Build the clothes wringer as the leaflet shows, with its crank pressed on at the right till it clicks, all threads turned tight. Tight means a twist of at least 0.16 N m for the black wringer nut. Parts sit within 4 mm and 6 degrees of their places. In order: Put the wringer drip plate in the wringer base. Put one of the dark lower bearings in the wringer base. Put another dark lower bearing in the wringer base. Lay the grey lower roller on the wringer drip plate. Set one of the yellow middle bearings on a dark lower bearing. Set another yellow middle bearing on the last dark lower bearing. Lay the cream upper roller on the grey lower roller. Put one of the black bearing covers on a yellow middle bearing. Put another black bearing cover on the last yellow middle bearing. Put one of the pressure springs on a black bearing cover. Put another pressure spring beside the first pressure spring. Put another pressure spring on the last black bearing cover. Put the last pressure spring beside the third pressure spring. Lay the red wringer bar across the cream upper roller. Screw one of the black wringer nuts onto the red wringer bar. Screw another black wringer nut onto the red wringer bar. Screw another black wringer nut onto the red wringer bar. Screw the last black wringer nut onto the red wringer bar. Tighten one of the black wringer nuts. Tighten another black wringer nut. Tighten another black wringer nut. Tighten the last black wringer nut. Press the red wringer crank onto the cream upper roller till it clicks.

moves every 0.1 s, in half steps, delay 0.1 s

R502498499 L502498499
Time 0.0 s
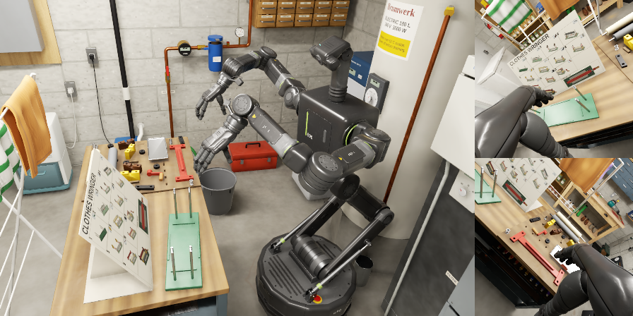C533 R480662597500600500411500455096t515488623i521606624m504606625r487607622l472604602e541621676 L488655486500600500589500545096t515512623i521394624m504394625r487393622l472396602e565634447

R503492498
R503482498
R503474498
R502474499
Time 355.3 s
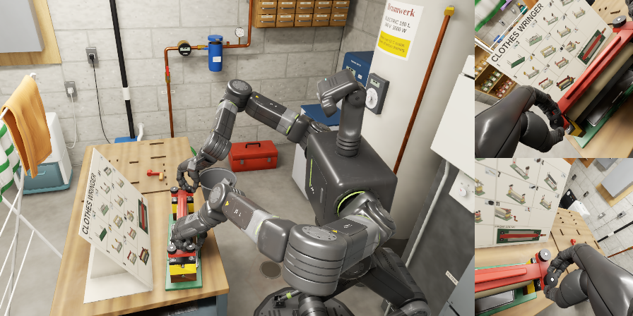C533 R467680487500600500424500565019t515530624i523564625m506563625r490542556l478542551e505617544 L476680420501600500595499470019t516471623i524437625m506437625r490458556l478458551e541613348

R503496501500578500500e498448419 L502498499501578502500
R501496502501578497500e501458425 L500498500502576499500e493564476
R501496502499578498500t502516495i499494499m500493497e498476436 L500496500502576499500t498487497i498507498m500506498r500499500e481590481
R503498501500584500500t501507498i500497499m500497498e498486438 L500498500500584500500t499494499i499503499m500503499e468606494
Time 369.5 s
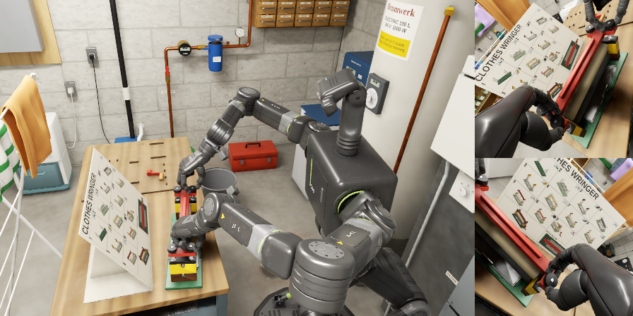C533 R469680487500600500404500471017t511529623i526560625m507562625r490542556l478542551e516634571 L476680420500600500590500456017t515470624i525438626m505438625r490457555l478458551e542615346

R501498502502524499500
R501498502500490500500t511528489m498482492 L503498501500500500500
hold
R502498503498490501500t513529489
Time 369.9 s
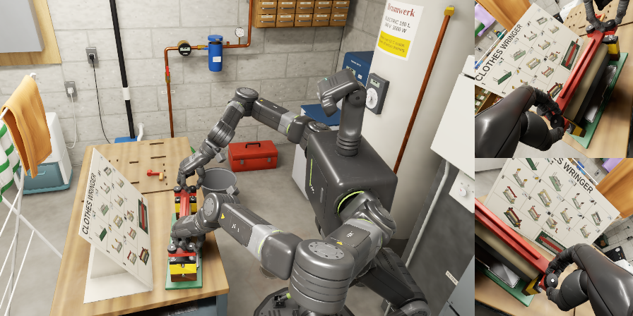C533 R469680487500600500403500476017t510529623i526559625m506562625r490543556l478542550e515634569 L476680420500600500590500457017t515470624i525438626m505438625r490457555l478458551e542615346

hold
hold
R504498502502512499500 L501498502500514500500
R505496501503524501500t512530488m499484492 L501496502500526500500
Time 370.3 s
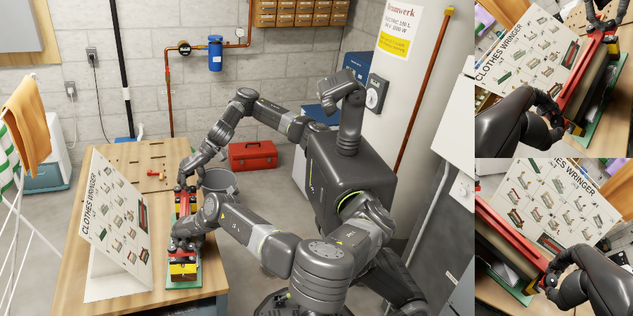C533 R469680487500600499403500475017t512529623i526560625m506562625r490543556l478542550e516634571 L476680420500600500590500456017t515470624i525438626m505438625r490457555l478458551e542615346

R505498501503520501500 L501496502500522500500
R504498500500508500500t513529488i494482492m500485493
hold
hold
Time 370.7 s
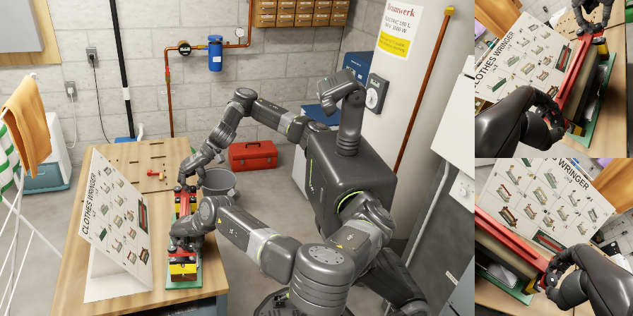C533 R469680487500600500401500485017t512530623i525561626m504561625r490543556l478542550e514634569 L476680420500600500584500446017t516470624i525438626m505439625r490457555l478458551e542617345

L501496502501502502500
hold
hold
L502498503500510500500
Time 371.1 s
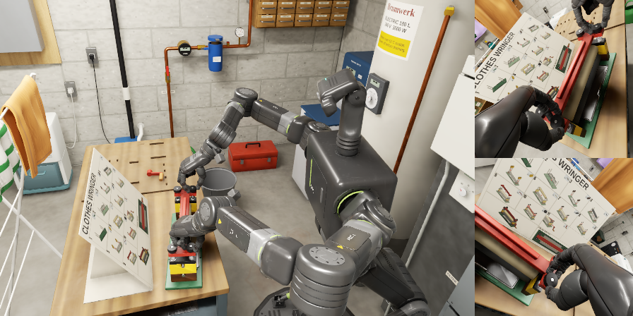C533 R469680487500600500401500485017t512530623i524562626m504561625r490543556l478542550e514634569 L476680420500600500584500446017t516470624i525438626m505439625r490457555l478458551e543617345

Rt514529488i496479491 L502498503500516500500
L501496502500512500500m501511495
hold
hold
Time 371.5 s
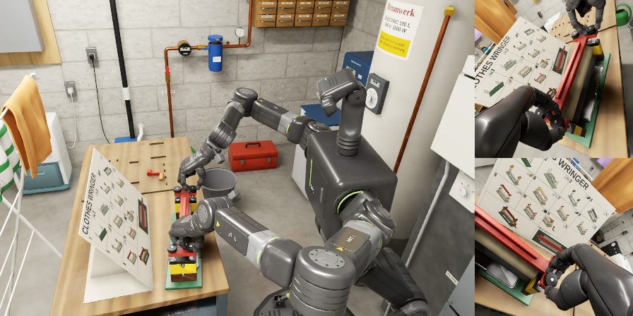C533 R469680487500600500401500485017t514530623i526561626m505561625r490543556l478542550e514634569 L476680420500600500580500441017t516470624i525438626m506439625r490457555l478458551e543618344

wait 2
R503496501t507515496i496489497m501492497 L504496502t498483495i497510497m500505498
Rt500499500i500499500m500499500 Lt499500500i500501500m500501500
Ri500501500m500501500 Lt500501500i500499500m500499500
Rt500499500i500501500m499501500 L504496502t500501500i501499500m500499500
Rt501499499i500502499m500502499 L504496502500502500500t500501499i500498499m500498499
R504494500t501498499i500502499m500502499 L503494501t500502499i500497499m500498499
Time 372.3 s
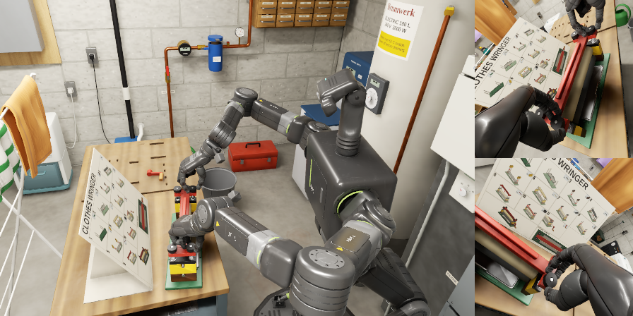C533 R469680488500600500401500485021t513527624i526564626m505563626r490543556l478542550e514634569 L476680420500600500580500440022t517473625i525436626m506436626r490457555l478458551e543618344

R503480501t501493500i499509499m501508499r500500503l500498503 L502476499t499507499i499492499m500492499r500502504l500502502
R502466499t501495501m501509500r500499504l500499503 L503456493500498500500t499505500i499494500m500492500r500501503l500501503
R502466499t501497501i498506500m502506500r500498507l501498506 L504448472503486505500t499503500m500495500r500502507l501502505e533482485
R502478499t501500501i498501500m501501500l501499503 L504450446505472509500r500501504l500501503
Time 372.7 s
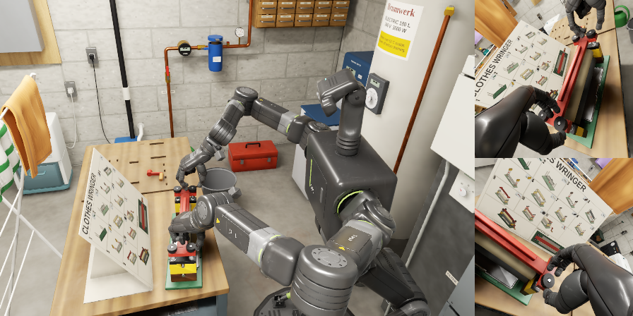C533 R469676487500600500401500485035t514522624i526572625m505572625r490542559l478541553e514632568 L476674419500600500581501441035t516478624i524429625m506428625r490458558l478459553e546616343

R503488501i499499500r499500504l501498503 L505452420507458512500t499499500m500501500l501503504
Rr500500502l501499503 L507456404508450516500r500500502l501501503
Ri500499500r500500502 L509456399507448519500r500500502
Rl500500502 L509454399504448518500r500500502e571518466
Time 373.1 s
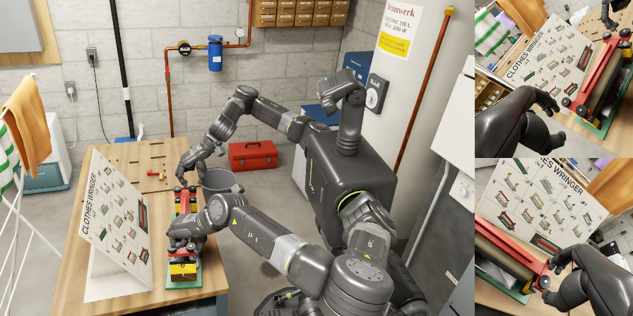C533 R470674487500600500401500485034t515522624i524572625m506571625r490541564l479539557e514631568 L476666405491600504593510464034t515478624i524429625m506429625r490460562l479462557e557617336

Rr500500502 L507454400501448518500r500500502l500500501e562516474
Rr500499501l500500501 L506456403500448519500r500500502l500500501e550518481
L507458407497450518500e542518484
L506460414496452516500e530514488
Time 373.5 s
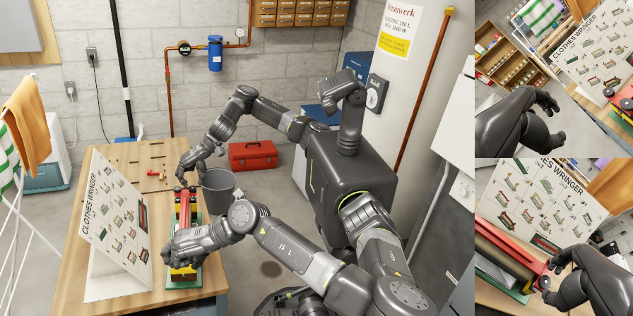C533 R470674487500600500401500485034t515522624i524571625m506571625r490541566l479539559e514631568 L477657384476597501597524500034t515478624i524429625m506429625r490460565l479461559e570621330

L503466432497462514500e520504495
L504476453496472509500
L502486476
L501494495498496501500
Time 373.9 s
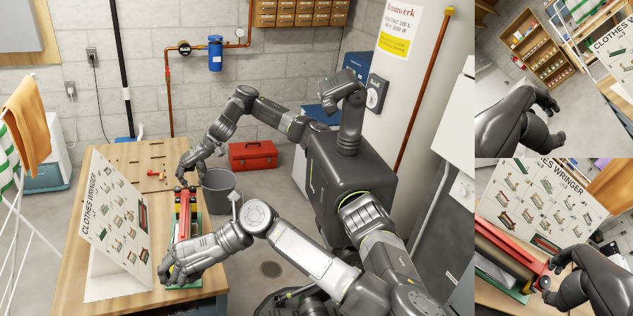C533 R470674487500600500401500485034t515522624i524571625m506571625r490540566l479539559e514631568 L477650369468594491591533526034t515478624i524429625m506429625r490460566l479461559e576623328

hold
L501498502
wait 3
R499498503 L503498505
hold
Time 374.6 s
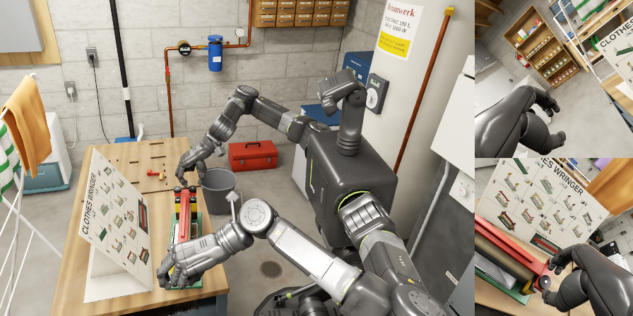C533 R470674487500600500401500485034t515522624i524571625m506571625r490540566l479539559e514631568 L477650368468594490590534528034t515478624i524429625m506429625r490460566l479461559e576623328

R502500503
hold
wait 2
Rt500499500i499502501m500499500
Rt500492501i498510502m499491496
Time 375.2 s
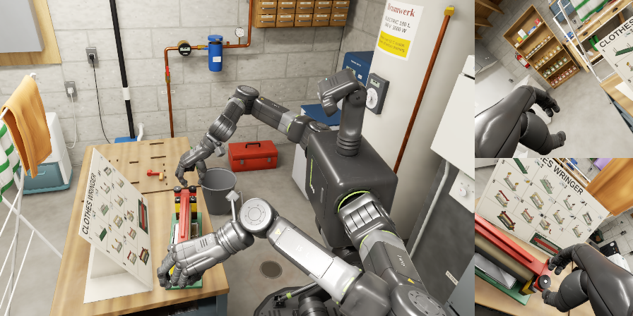C533 R469674488500600500401500485034t515522624i524571625m506571625r490540566l479539559e514631568 L477650368468594490590534528034t515478624i524429625m506429625r490459566l479461559e575623328

Rt500480502i495522502m499479479
Rt500471499i493529498m500473459
Rt501474497i494524496m501482460
Rt500484497i498513497m501496474
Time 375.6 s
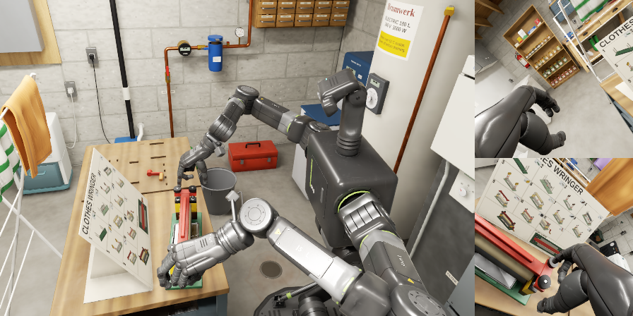C533 R469674488500600500401500485057t515499626i518597626m505545594r490540566l479539559e514631568 L477650368468594490590534528034t515478624i524429625m506429625r490460566l479461559e575623328

Rt500492498i498505498m501499490
Rm500500495
hold
hold
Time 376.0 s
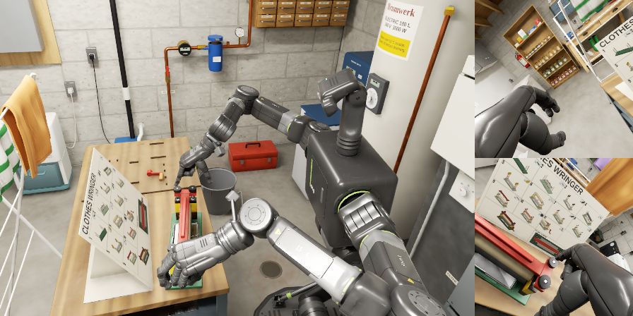C533 R469674488500600500401500485070t515488623i515602625m506543575r490540566l479539559e514631568 L477650368468594490590534528034t515478624i524429625m506429625r490460566l479461559e575623328

Rm500500499
Ri500504499
hold
R499494503500502500500t500509502i500497501
R494486513500508500500t500515501i500489501
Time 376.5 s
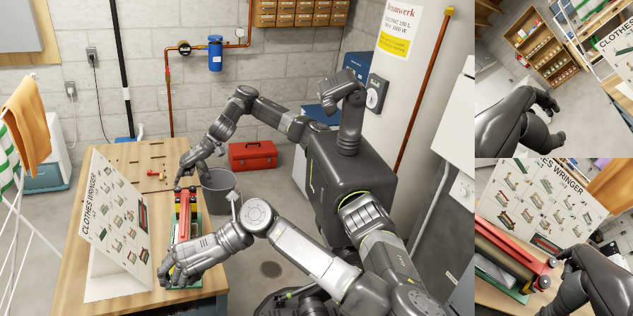C533 R469674488500600500401500485071t515488623i515605624m506543575r490540566l479539559e514631568 L477650368468594490590534528034t515478624i524429625m506429625r490460566l479461559e575623328

R484482524500516500500t500516501e505488504
R476492538500524500500t500512500i500489500e508488505
R468506548500532500500t500512500i500489500
R455520565500544500500t500513500i500488500
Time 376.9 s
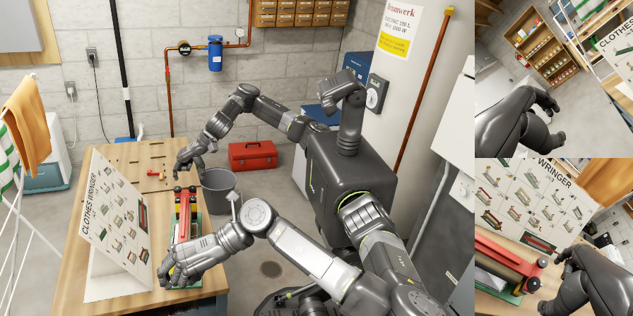C533 R466672493500600500400500498047t515505624i515591625m506543575r490540566l479539559e515630569 L477650368468594490590534528034t515478624i524429625m506429625r490460566l479461559e575623328

R446536580500556500500t500512500i500489500
R438538587501560502500t500510500i500489500
R436538588501562502500t500509500i500488500
R436538588501562502500t500508500i500488500e489512490
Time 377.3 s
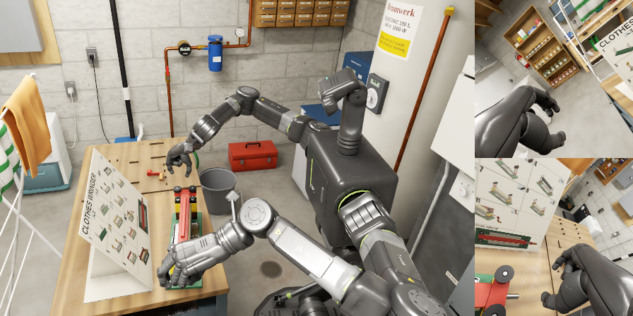C533 R454679509500600500407500537025t515519624i515576626m506543575r490540566l479539559e515633570 L477650368468594490590534528034t515478624i524429625m506429625r490460566l479461559e576623328

R438538587500562500500t500507500i499494500
R438536587501562502500t500502500i499496500
R439536589501562502500t500499500i500498500
R438538590501562502500t501507498i502489497m500500499r500500499l500501499
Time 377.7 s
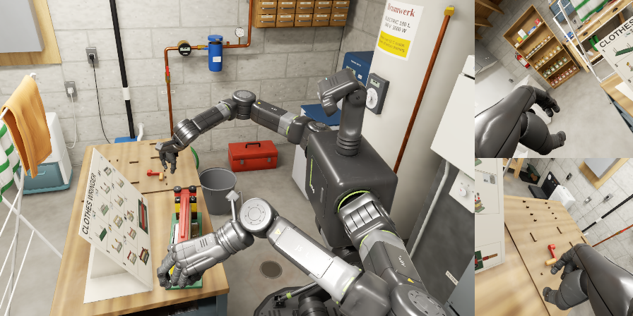C533 R440688527500600500432500573014t515526624i515568626m506543574r490540566l479539559e513636567 L477650368468594490590534528034t515478624i524429625m506429625r490460566l479461559e575623328

R438538587500562500500t500502500i500499500m500501500r500501500l500501500e468518456
R439536584500560500500t501507499i501493499m500500499r500500499e464518445
R443532579501556502500t501512497i501489497m500500497r500500497l500500498e460524435
R455526565501544502500t499498500i499503500m500500501r500500501l500500501e466522436
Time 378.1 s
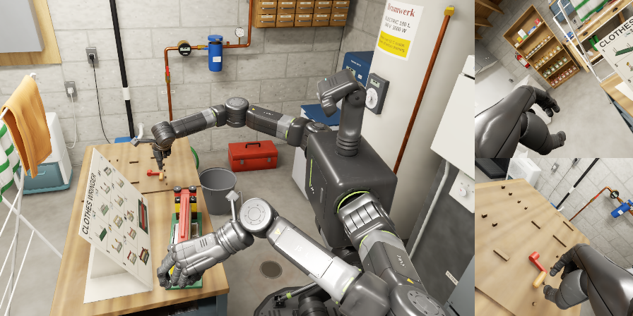C533 R427696545501600499470501595007t516531624i516561625m506544574r490540565l479539559e506640559 L477650368468594490590534528034t515478624i524429625m506429625r490460566l479461559e575623328

R469518545501532502500t499495501m500500501
R484506524501516502500r500500502
hold
hold
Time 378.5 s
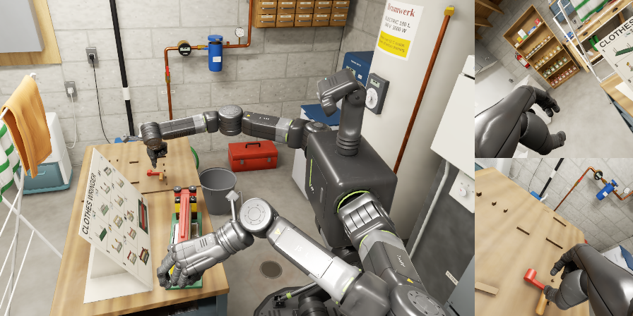C533 R421699553500600500489500599011t515529624i515565625m506544574r490540566l478539560e501644548 L477650368468594490590534528034t515478624i524429625m506429625r490460566l479461559e576623328

hold
R503502501t500501500
R502516499t500503500i500499500l500500499
R502534499t501508498i501493498m500500498r500500498l500500498
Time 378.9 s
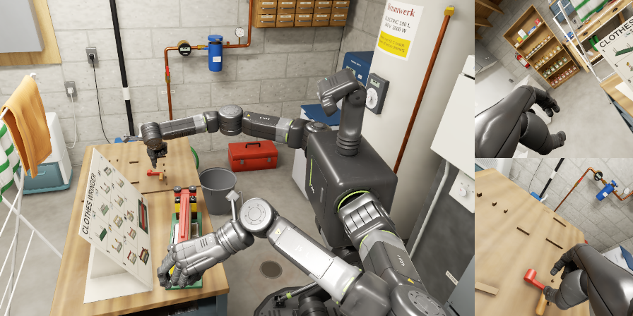C533 R421700553500600500488500599011t515529624i515565625m506544574r490540566l478539560e501644548 L477650368468594490590534528034t515478624i524429625m506429625r490460566l479461559e576623328

R502544499t500502500i500498500m499500500r499500500l501500500
R501542502t501507498i501493498m500500499r500500499l501500499
R501536502t500498501i500502501m500500501r500500501l500500501
R502528499t500505499i501496499m500500499r500500499l500500499
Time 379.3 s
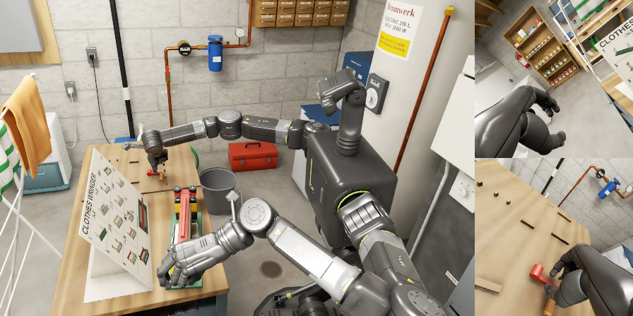C533 R421708553500600500488500599002t516535623i516560624m506543573r490540565l479539559e501648547 L477650368468594490590534528034t515478624i524429625m506429625r490460566l479461559e576623328

R502518499t499499502i499501502m500500501r500500501l500500501
Rt500501501i500499501
Rt500501501i500499501
Rt500504500i501495500
